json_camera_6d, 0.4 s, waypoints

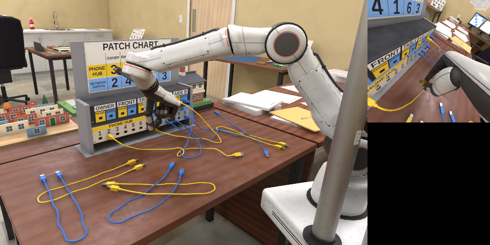R -109 12 1072, -18 86 47, 65 -25 72, 0, tips 19 50 177, 23 78 179, 9 64 89, -14 61 79, -31 60 72. Base. Camera 508, 2 -93 -36
{"arm": {"position": [-0.109, 0.012, 1.072], "rotation": [-0.739, -0.432, 0.516, 0.649, -0.255, 0.717], "gripper": 0.000, "thumb": [0.019, 0.050, 0.177], "index": [0.023, 0.078, 0.179], "middle": [0.009, 0.064, 0.089], "ring": [-0.014, 0.061, 0.079], "little": [-0.031, 0.060, 0.072]}, "base": [0.000, 0.000, 0.000]}

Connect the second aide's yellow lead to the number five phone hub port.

{"arm": {"position": [-0.131, 0.026, 1.073], "rotation": [-0.624, -0.464, 0.629, 0.768, -0.216, 0.603], "gripper": 0.000, "thumb": [0.027, 0.092, 0.159], "index": [0.031, 0.036, 0.157], "middle": [0.009, 0.064, 0.089], "ring": [-0.015, 0.061, 0.079], "little": [-0.030, 0.059, 0.072]}, "base": [0.000, 0.000, 0.000]}
